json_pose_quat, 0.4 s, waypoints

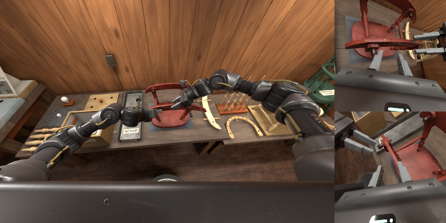R 569 -42 296, 6 69 -72, 98 -18 -8, 40. L 528 61 278, 61 -47 -63, -26 -88 41, 40. Base. Camera 124 0 827, 59 0 -81, 0 -100 0
{"right": {"position": [0.569, -0.042, 0.296], "rotation": [0.268, -0.721, -0.583, -0.262], "gripper": 0.040}, "left": {"position": [0.528, 0.061, 0.278], "rotation": [0.243, 0.903, -0.048, 0.351], "gripper": 0.040}, "base": [0.000, 0.000, 0.000]}

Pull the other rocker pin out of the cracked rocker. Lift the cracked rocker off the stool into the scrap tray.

{"right": {"position": [0.589, -0.009, 0.292], "rotation": [0.254, -0.635, -0.692, -0.230]}, "left": {"position": [0.520, 0.099, 0.252], "rotation": [0.226, 0.898, 0.132, 0.354]}}
